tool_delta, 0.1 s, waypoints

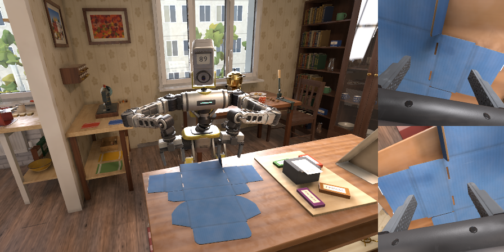R -95 538 934, 12 99 2, 98 -13 13, 86. L 182 538 971, -12 99 -1, 98 12 13, 98. Base. Camera 636, -1 36 93, 100 4 0

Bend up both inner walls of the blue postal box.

R468401528510500500514 L467599529491500500502 B500500500
